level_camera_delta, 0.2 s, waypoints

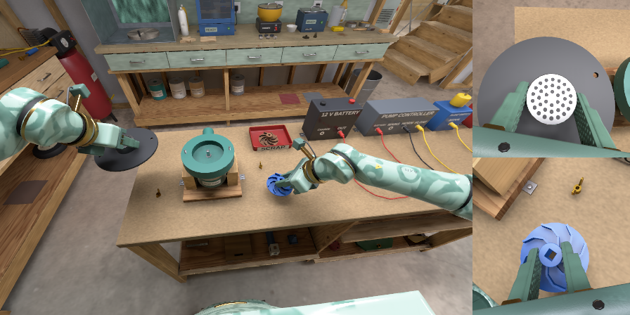R 148 500 338, -44 83 34, 62 1 78, 25. L -306 354 361, 7 82 56, 99 1 -15, 53. Base. Head -6 49. Camera 1419, 0 75 66, 100 0 0

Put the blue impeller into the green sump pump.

R491446502500500500475 L500500500500500500490 B500500500
